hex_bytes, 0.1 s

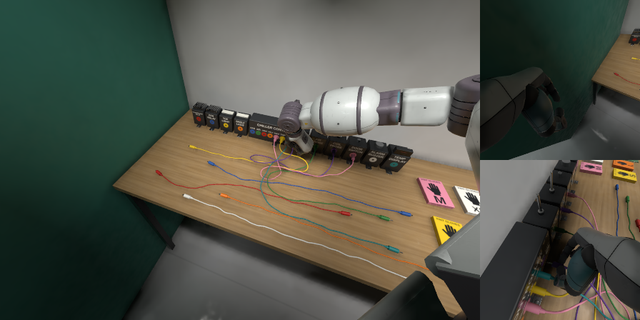R 250 621 652, -19 87 46, 85 38 -36, 0, tips 24 44 134, 28 70 136, 9 56 78. L -566 216 114, 21 98 -5, 61 -17 -78, 6, tips 24 -39 133, 26 -78 135, 9 -54 93. Base. Head -27 47. Camera 656, 0 73 68, 100 0 0

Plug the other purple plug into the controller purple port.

825800810800800800FFF800800800800800800800800800800800800800800800F23800800800800800800800800800800800800800800
